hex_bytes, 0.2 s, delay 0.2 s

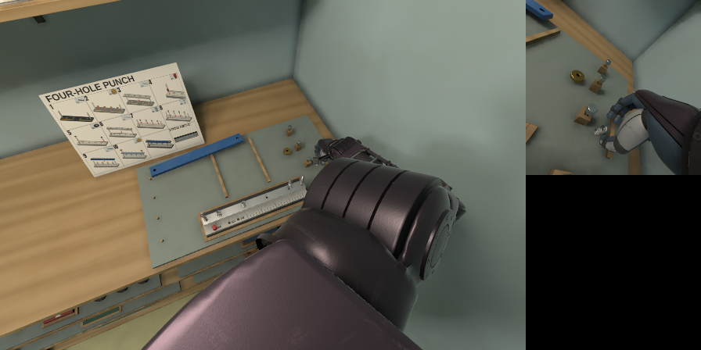R 206 707 474, 0 100 0, -12 0 99, 28, tips 12 19 104, 20 59 105, 6 59 105, -8 34 55, -18 32 50. Base. Head -48 60. Camera 762, 0 87 50, 100 0 0

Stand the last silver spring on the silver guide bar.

8007FC837800800800E2A8018217F48007E07FB8007E47FB8008008007FA80E802800800800800800
